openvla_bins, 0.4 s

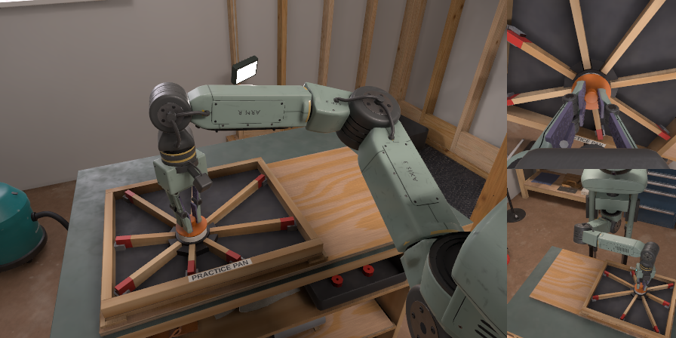R -132 102 695, 3 84 55, 74 -39 55, 18. Base. Camera 545, -3 -84 -55

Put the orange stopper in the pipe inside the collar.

128 136 133 128 128 128 0 128 128 128
